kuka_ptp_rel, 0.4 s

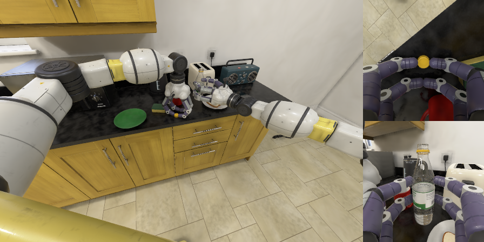R joints 82 29 -92 82 77 7 96, 977 63 1057, 58 82 0, 82 -58 0, 51, tips 29 -38 234, 29 39 234, -29 38 234, -29 -38 234. L joints 98 23 -97 73 -82 88 130, 831 183 908, 0 0 -100, 17 98 0, 26, tips 29 26 211, 29 -26 210, -29 -10 210, -29 10 210. Torso joints 575. Camera 153 17 1448, 74 15 -66, 20 -98 0

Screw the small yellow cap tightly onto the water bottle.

R: PTP_REL {A1 0.00, A2 -0.05, A3 -0.15, A4 -0.09, A5 -0.06, A6 0.14, A7 0.09}
R: GRIP(36.2)
L: PTP_REL {A1 3.04, A2 -0.46, A3 0.50, A4 -1.31, A5 2.28, A6 2.67, A7 -0.14}
L: GRIP(11.1)
SET_torso({t1 1.2})
